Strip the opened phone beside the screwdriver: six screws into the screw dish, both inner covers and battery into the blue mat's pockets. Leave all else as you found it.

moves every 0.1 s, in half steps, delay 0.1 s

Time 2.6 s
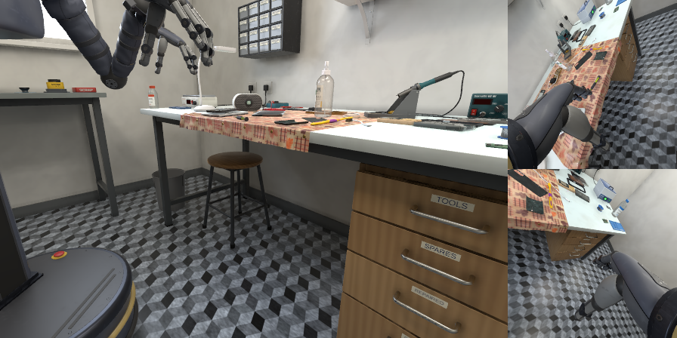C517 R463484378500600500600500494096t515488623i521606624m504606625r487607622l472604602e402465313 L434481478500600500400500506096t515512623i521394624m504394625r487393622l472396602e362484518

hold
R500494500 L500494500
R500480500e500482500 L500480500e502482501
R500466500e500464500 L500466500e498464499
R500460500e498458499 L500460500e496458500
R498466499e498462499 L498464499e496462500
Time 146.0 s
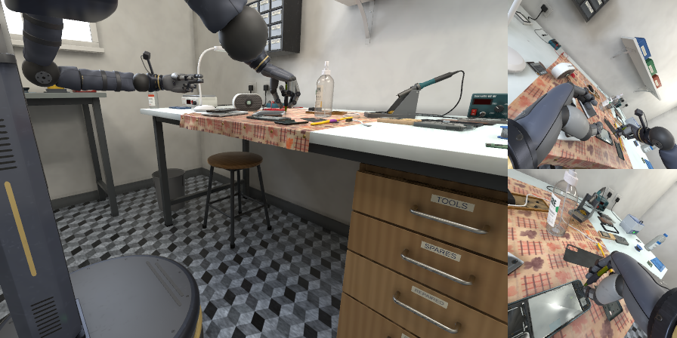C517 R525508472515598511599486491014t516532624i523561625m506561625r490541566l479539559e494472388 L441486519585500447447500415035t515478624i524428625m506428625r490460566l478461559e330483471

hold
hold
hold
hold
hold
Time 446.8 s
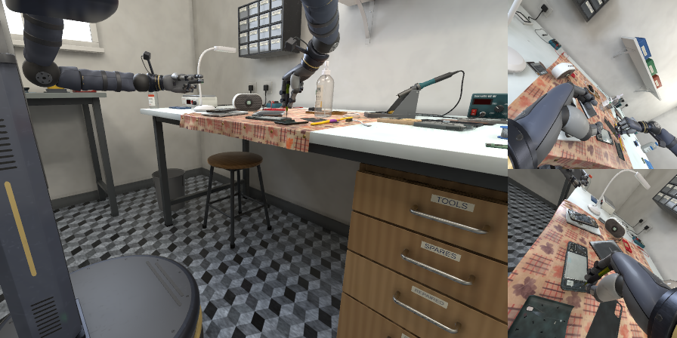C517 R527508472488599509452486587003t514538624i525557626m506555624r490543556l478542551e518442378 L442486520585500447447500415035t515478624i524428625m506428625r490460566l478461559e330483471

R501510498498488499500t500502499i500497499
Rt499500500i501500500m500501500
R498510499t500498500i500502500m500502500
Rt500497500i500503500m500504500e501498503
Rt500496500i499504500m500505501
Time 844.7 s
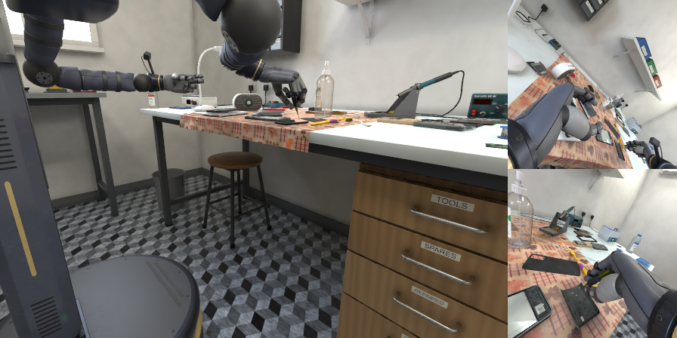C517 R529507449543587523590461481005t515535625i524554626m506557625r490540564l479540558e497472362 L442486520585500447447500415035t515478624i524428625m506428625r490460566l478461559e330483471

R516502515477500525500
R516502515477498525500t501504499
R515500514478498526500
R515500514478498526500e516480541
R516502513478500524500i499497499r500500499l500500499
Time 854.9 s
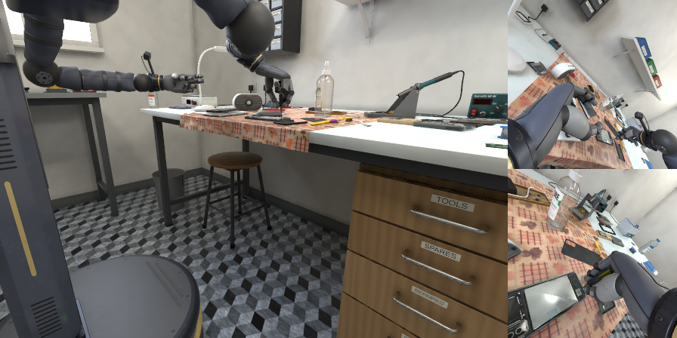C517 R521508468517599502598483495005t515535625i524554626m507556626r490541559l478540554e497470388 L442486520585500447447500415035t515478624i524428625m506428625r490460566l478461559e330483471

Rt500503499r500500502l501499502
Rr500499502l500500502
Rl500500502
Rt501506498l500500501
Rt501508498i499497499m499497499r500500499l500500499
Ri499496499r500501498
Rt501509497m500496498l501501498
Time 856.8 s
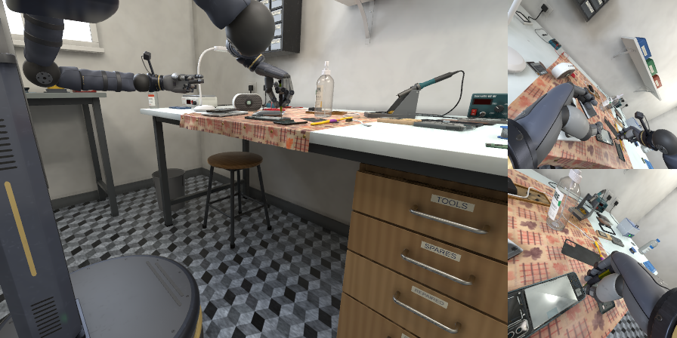C517 R520508468517599502599484495005t515535625i524554626m507556625r490541562l479540556e497470388 L442486520585500447447500415035t515478624i524428625m506428625r490460566l478461559e330483471

R500506500t500505499
Rt500507498i499497499m499497499
Rr500501499l500500499
Rt500506498r500501498
Rm500497499
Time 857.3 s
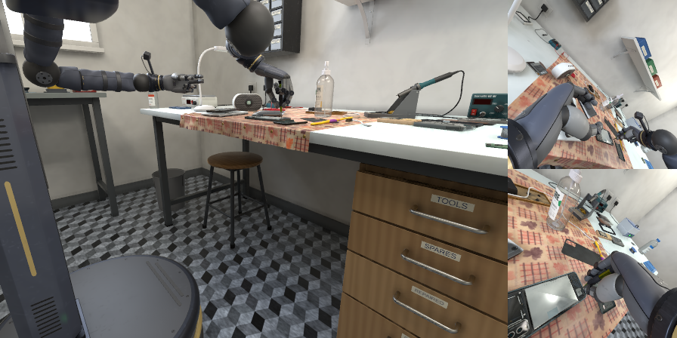C517 R520508469517599502598483495005t515536624i524554626m506556625r490541562l478540556e497470388 L442486520585500447447500415035t515478624i524428625m506428625r490460566l478461559e330483471

Rl501500499
Rt501507498i499496499r500500499l501500499
Rt501508498r500500498l501501498
Rr500501498
Rt501507498
Rt500506499
Rt500505499i499497499
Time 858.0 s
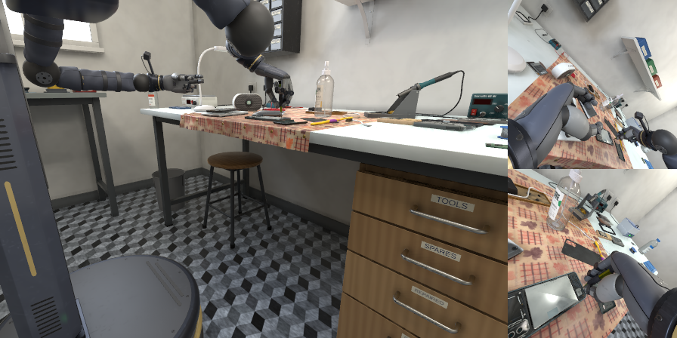C517 R520508469517599502598483495004t515536624i524554626m506556626r490542559l479541554e497470388 L442486520585500447447500415035t515478624i524428625m506428625r490460566l478461559e330483471

Rt500504499m500498499r500499501l500499501
Rr500499502l500499502
Rt500503499i500498499r500499503
Rl500500502
Rr500500502
Rl500500502
R501510498t500504499
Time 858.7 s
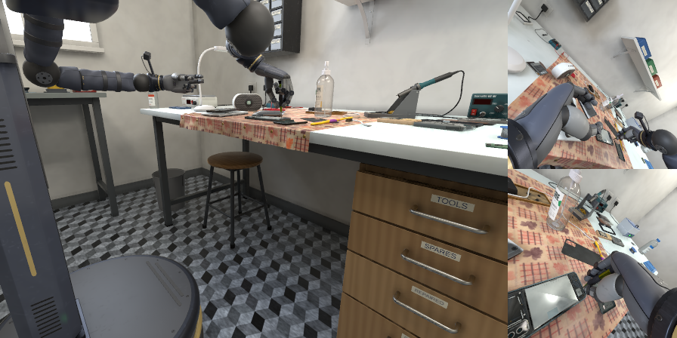C517 R520508469517599502598483495005t515535625i524554626m506556625r490541562l478540556e497470388 L442486520585500447447500415035t515478624i524428625m506428625r490460566l478461559e330483471

R501516498i499497499l501500500
R499518497t501505498
Rr500500499
Rt501507498m500497499r500500498l500500499
Rt501510498i499496499m500496499l500500498
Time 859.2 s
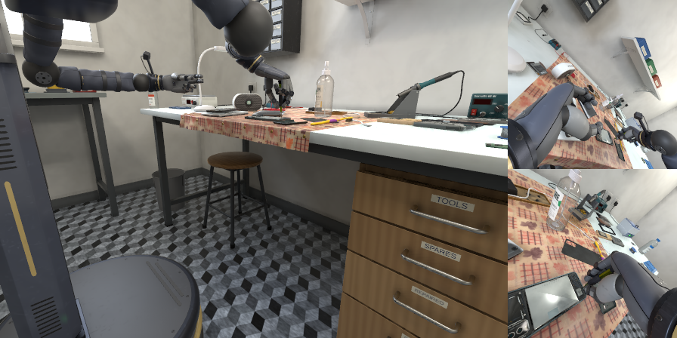C517 R520508469517598503598483494005t515535624i524554626m506556625r490541563l479540557e496470388 L441486520585500447447500415035t515478624i524428625m506428625r490460566l478461559e330483471

Rt501514496i498494498m500494498r500500497l500500498
Rt501513496m500494497l500500498
Rt501510497i499495498m500495498r500500497l500501498
Rt501506498i499497499m500497499l500501498
Rt501505498r499501499
Rt500504499i499498499m500498499r499501501l501500500
Rr500500502l500499502
Rt500506499m500497499r500500502
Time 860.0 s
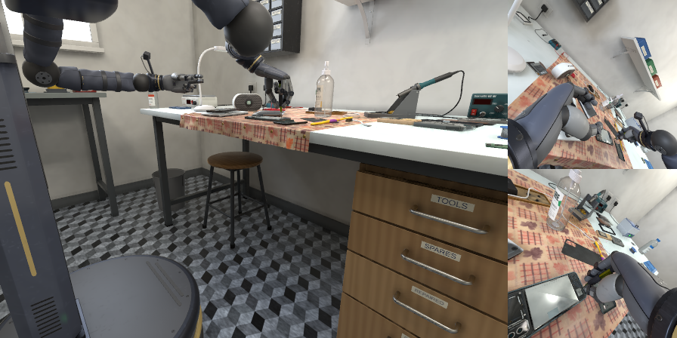C517 R520508469517598503598483495005t515535624i524554626m506556625r490541559l479541553e496470388 L441486520585500447447500415035t515478624i524428625m506428625r490460566l478461559e330483471

Rt501508498i499497499
Rt501507498l501500500
Rt501506498r500500499
Rt501505499
Rt500504499m500498499r500500501l500500501
hold
R501516498498498503500i500498500
R501518498498494503500r500500501
R500518496499490502500l501500501
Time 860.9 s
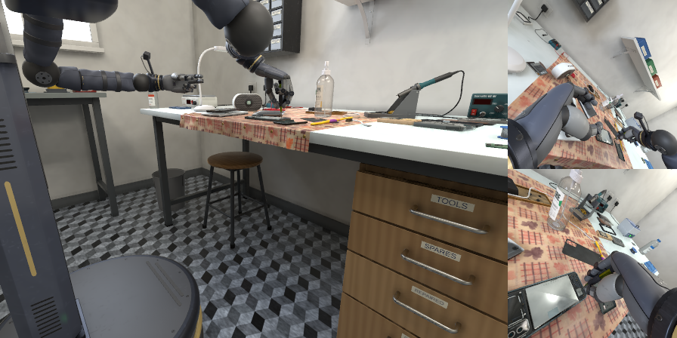C517 R520508469517599503599483496005t515535625i524554626m506556625r490541561l478540556e496470388 L441486520585500447447500415035t515478624i524428625m506428625r490460566l478461559e330483471

R500518496499486502500t501503499i499498499r500500501
R500518496499482502500
R500518496499480502500t500503499r500499501l500499501
R500518496497476501500t500504499r500499501
R499518497497474501500t500507498i499496499m500497499
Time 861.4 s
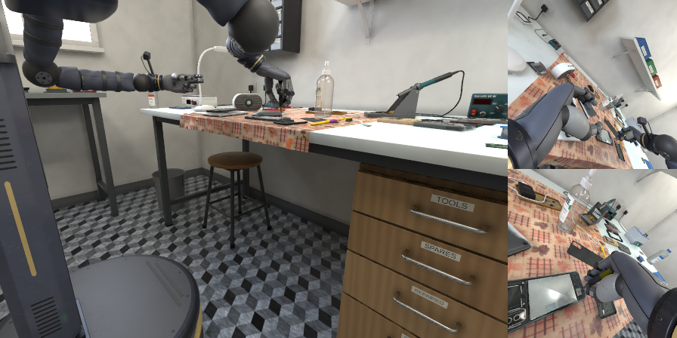C517 R520508468517598506598483511005t515535625i524554626m506556625r490541563l479539557e499470383 L441486520585500447447500415035t515478624i524428625m506428625r490460566l478461559e330483471

R500518496498472503500t500508498r500501498l500501499
R500518496498470503500t499507498l501501498e518488464
R500518496499470502500t499506498r500501498e518486464
R500518496499470502500t498505499m500498499
R500518496499470502500t498504499i499497499
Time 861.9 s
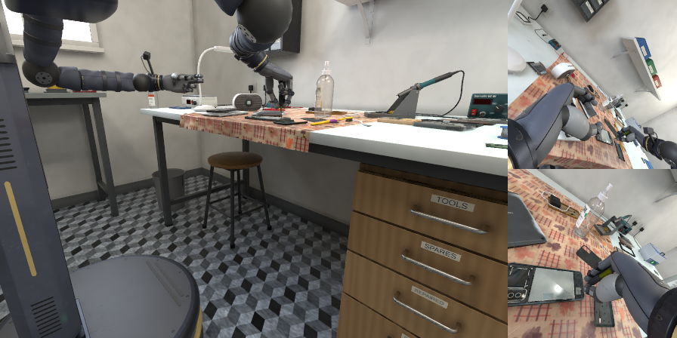C517 R520508468515598510591483537004t517536624i524554626m506555625r490541561l479540555e503466375 L441486519585500447447500415035t515478624i524428625m506428625r490460566l478461559e330483471

R500518496499470502500t498503499m500499500
R500518496496474502500r500499501l500500501
R502518494496478502500i500498499r500499502
R502518494499480502500l500500502
R500518496499482502500t498503499r500500502
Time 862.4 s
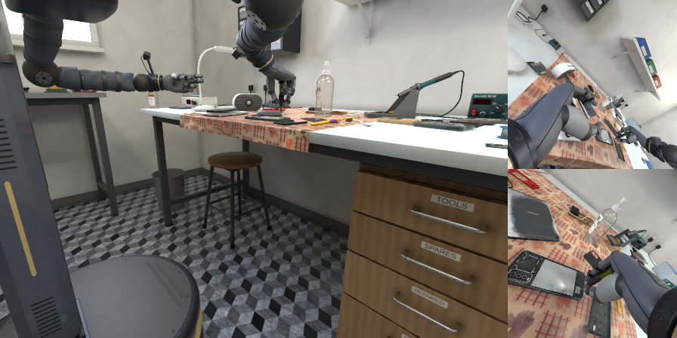C517 R520508468512598512580483558005t516535625i524554626m506556626r490541562l479540556e507463368 L441486520585500447447500415035t515478624i524428625m506428625r490460566l478461559e330483471

R500518496499486502500t498504499
R499518497499490502500t498505499i499497499m500499499
R499518497497494501500t499506498r500500499l500500499
Rr500500498
Rt499505499
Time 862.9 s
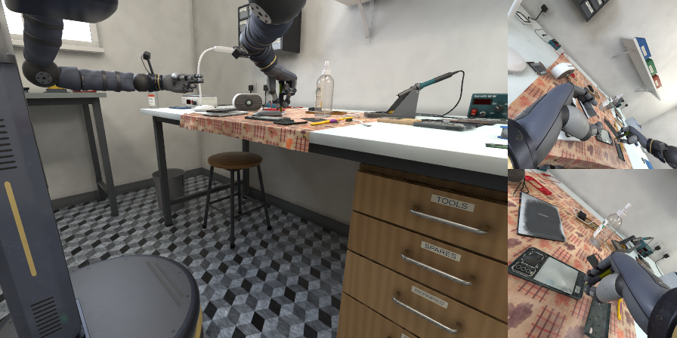C517 R520508468511598514574482565005t515535625i524554626m506556625r490541563l479540557e508461364 L442486519585500447447500415035t515478624i524428625m506428625r490460566l478461559e330483471

Rt499507498i499496499m500498499l500500499
Rt500510497i499495498m500497499r500501498l500500498
Rt500509497r500500497
Rr500501498l500501498
Rt500514496i498494498m500495498r499501498
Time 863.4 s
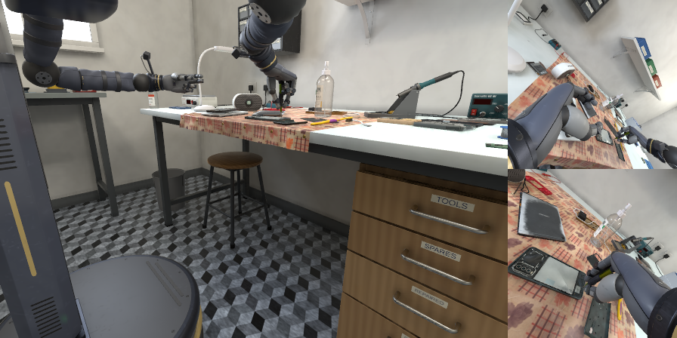C517 R520508468511598514574482565004t515536624i524554626m506555625r490541560l478540554e508461364 L441486519585500447447500415035t515478624i524428625m506428625r490460566l478461559e330483471

Rt501520493i497491497m499492496l500501498
R501518498498496503500r500501498
R501518498498492503500r500501498l501501498
R502518497497490501500i498491496m500492496r500501498
R502518497497488501500
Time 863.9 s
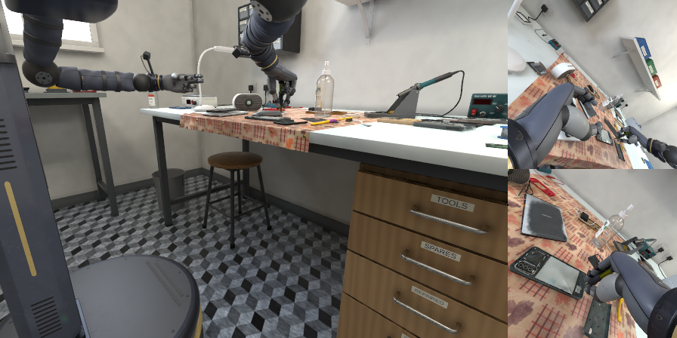C517 R520508468510599514571483568003t514536624i524553626m505555625r490543557l478542552e508460364 L441486519585500447447500415035t515478624i524428625m506428625r490460566l478461559e330483471

R502518497499484502500
R500518496499482502500
R500518496497478501500e510482488
R502518497497476501500
R502518497499474502500
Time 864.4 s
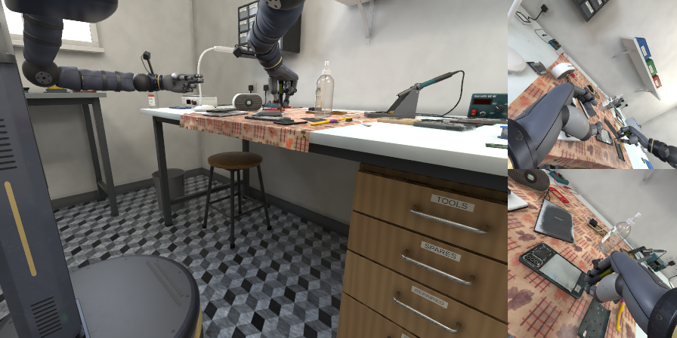C517 R520508468508598515558483579002t515537624i524553625m506555625r490543556l479542551e510457361 L441486519585500447447500415035t515478624i524428625m506428625r490460566l478461559e330483471

R500518496499474502500
R500518496499476502500
R502518497499478502500
R502518497496482502500
R499518497496484502500
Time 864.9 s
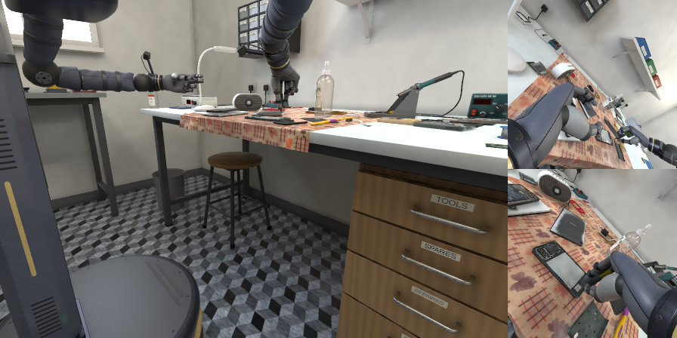C517 R521508467505598517540483590002t515537624i524553625m506555625r490543556l479542551e513451358 L442486519585500447447500415035t515478624i524428625m506428625r490460566l478461559e330483471

R500518496497486501500
R500518496499490502500
hold
hold
hold
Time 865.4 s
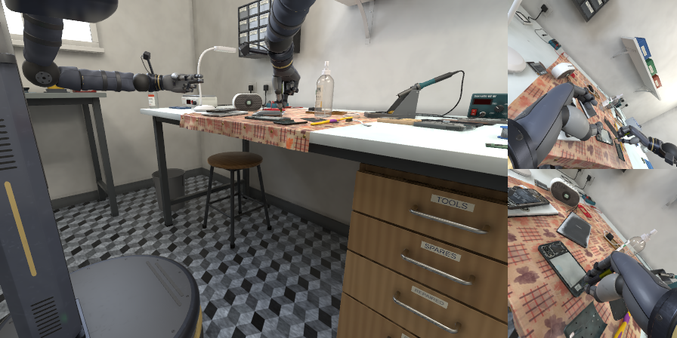C517 R521508467503598517532483593002t515537624i524553625m506555625r490543556l479542551e515448358 L442486519585500447447500415035t515478624i524428625m506428625r490460566l478461559e330483471

R501516498497496501500
R501516498497490501500
R501518498497486501500
R502518497499484502500
R502518497499480502500
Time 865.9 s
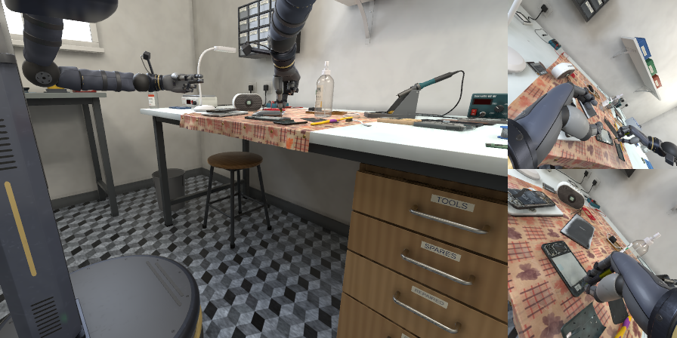C517 R521508467502598517524483596002t515537624i524553625m506555625r490543556l479542551e516446358 L441486519585500447447500415035t515478624i524428625m506428625r490460566l478461559e330483471

R499518497497476501500
R499518497496474502500t502519493m500492496l500500499
R502518497496470502500
R502518497497468501500e511474519
R502518497497466501500e504492517
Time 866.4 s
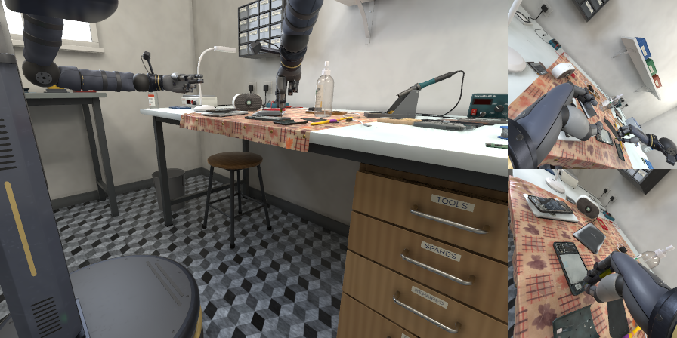C517 R521508467498599517500483599002t515537624i524553625m506555625r490543556l478542551e519439361 L442486520585500447447500415035t515478624i524428625m506428625r490460566l478461559e330483471

R502518497497466501500e496512514
R502518497499466502500e493524515
R500518496499466502500
R499518497499468502500
R499516497499470502500
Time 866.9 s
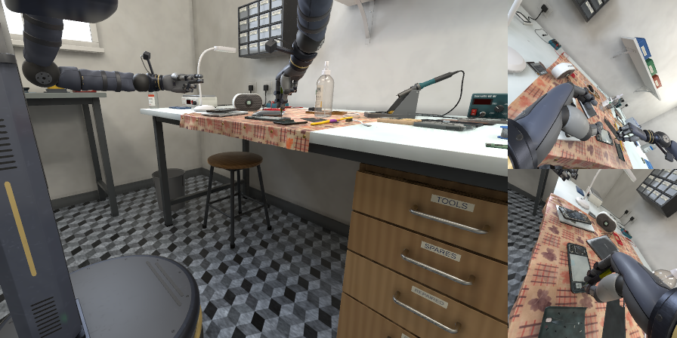C517 R521508467493599515470483594002t515537624i524553625m506555625r490543556l478542551e519440365 L442486519585500447447500415035t515478624i524428625m506428625r490460566l478461559e330483471

R499516497497474501500
R499518497497478501500
R499518497497480501500
R499516497497484501500
R499516497497488501500
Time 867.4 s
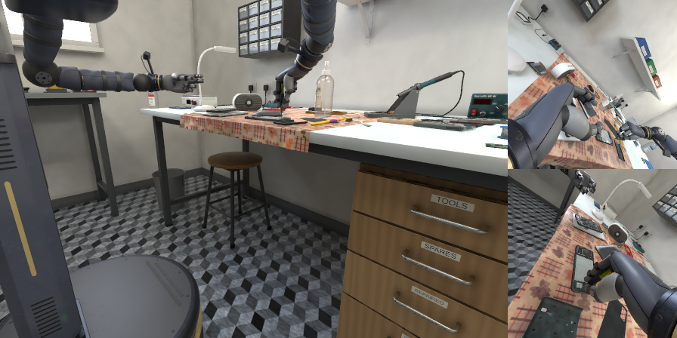C517 R522508467490599513451483585002t515537624i524553625m506555625r490543556l478542551e518443370 L441486519585500447447500415035t515478624i524428625m506428625r490460566l478461559e330483471

hold
hold
hold
hold
Rt501511497i498495498m500495498
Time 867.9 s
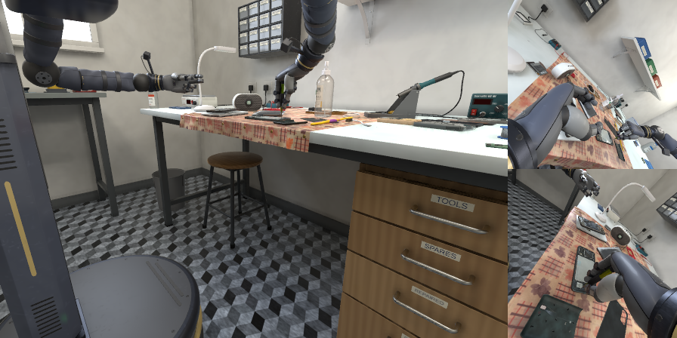C517 R522508467489599513447484583002t515537624i524553625m506555625r490543556l478542551e518443372 L442486520585500447447500415035t515478624i524428625m506428625r490460566l478461559e330483471

Rt500501500i500499500m500499500
Rt500499500i500501500m500501500
Rt500498500i500503500m500503500
Rt500497500i500504500m500504500
Rt501494500i501509500m500507500r500499502l500499501
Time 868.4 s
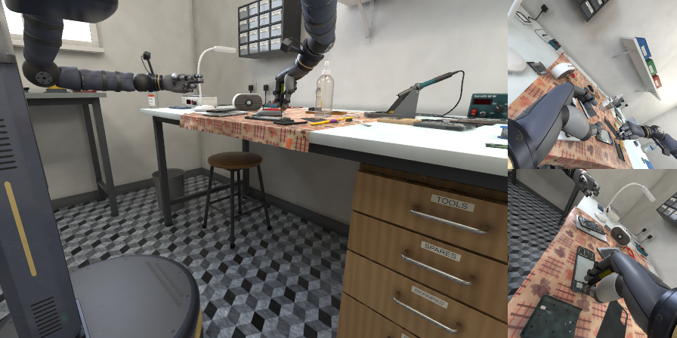C517 R521508467489599513447483583008t514534625i524555626m506558625r490543556l478542551e518443372 L442486520585500447447500415035t515478624i524428625m506428625r490460566l478461559e330483471

Rt501492500i500511500m500508500l500499503
Rt500496500i499508500m500506500r500498506l501498506
Rr500499504l500499504
hold
R499518497498508499500r500500502l500500502
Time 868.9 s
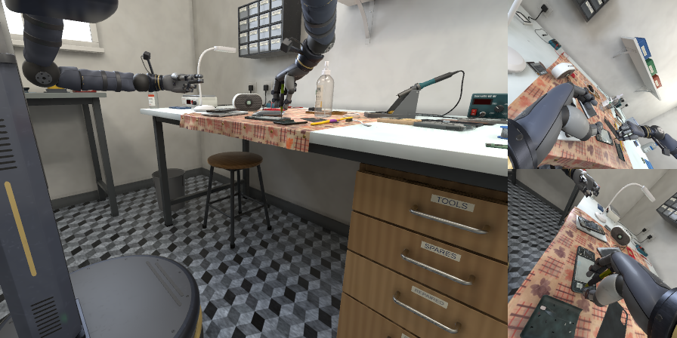C517 R521508467489599513447483583023t515528625i524566626m506566625r490541562l478540556e518443372 L442486520585500447447500415035t515478624i524428625m506428625r490460566l478461559e330483471

R499518497497526498500
R499518494494540498500r500500502e508480469
R499518494496544500500r500500502l500500502e510470473
R499518494498542499500r500500502e510468480
R498518496497542501500
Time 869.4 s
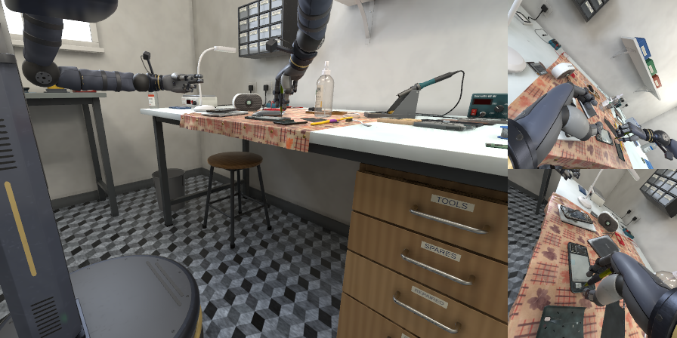C517 R522508468495599514474485596023t515528625i524566626m506566625r490541564l478540558e520439366 L441486519585500447447500415035t515478624i524428625m506428625r490460566l478461559e330483471

R496518495497542501500r500499501l501500501
R494520494499538502500r500499501l501499501e501498491
R496520495499534502500e489536481
R499518494497536501500e481556478
R499520494497538501500e475564479
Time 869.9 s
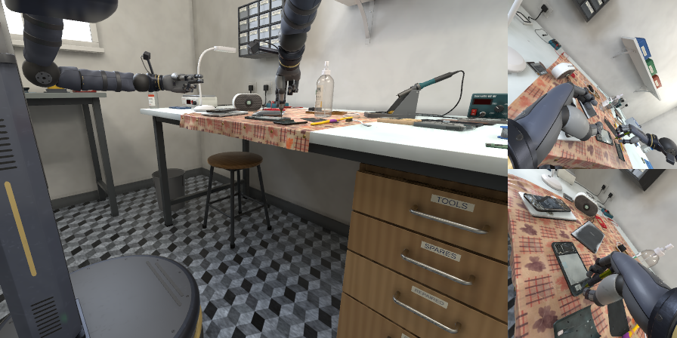C517 R521508468499599515510485598023t515528625i524566626m506566625r490540566l479539560e521435363 L441486520585500447447500415035t515478624i524428625m506428625r490460566l478461559e330483471

R498520496497552501500e470574488
R498520496497568501500
R499518497497578501500
R500518500497582501500
R500518500497584501500
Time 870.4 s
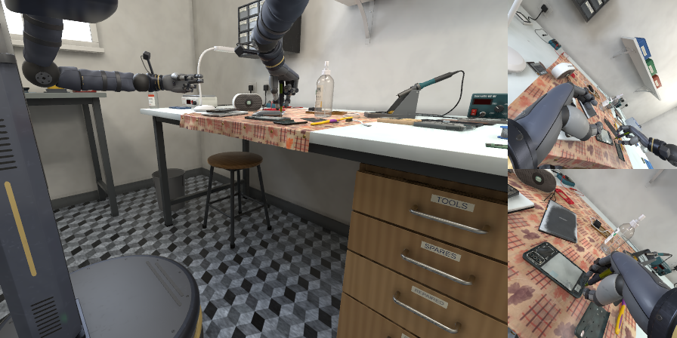C517 R520508468507599513562485577023t515528625i524566626m506566625r490540566l479539560e513453361 L441486519585500447447500415035t515478624i524428625m506428625r490460566l478461559e330483471

R497518501497584501500e462552571
R497518501497584501500e460542581
R499518502497584501500e455538588
R497518501497572501500e458530580
R497518501497556501500e464520563
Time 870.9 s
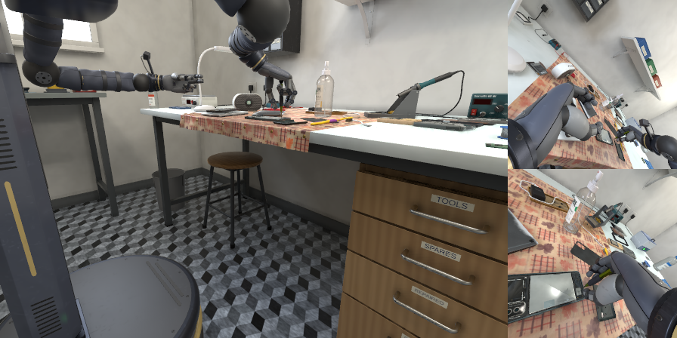C517 R521508469514599505598485511023t515528625i524566626m506566625r490540566l479539560e503465381 L441486520585500447447500415035t515478624i524428625m506428625r490460566l478461559e330483471

R499518497497534501500
R500518496497514501500
hold
hold
hold
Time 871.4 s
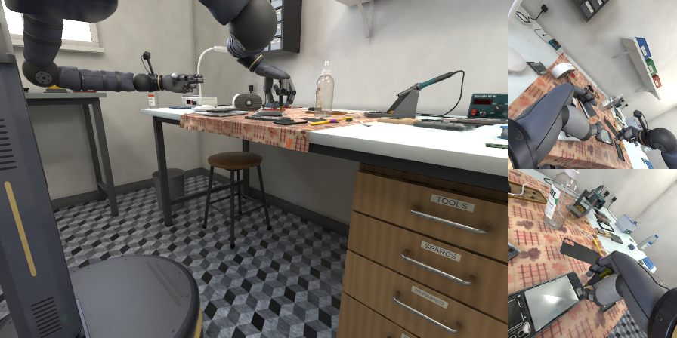C517 R520508468516599502598485490023t515528625i524566626m506566626r490540566l479539560e498468390 L441486519585500447447500415035t515478624i524428625m506428625r490460566l478461559e330483471

hold
hold
hold
hold
hold
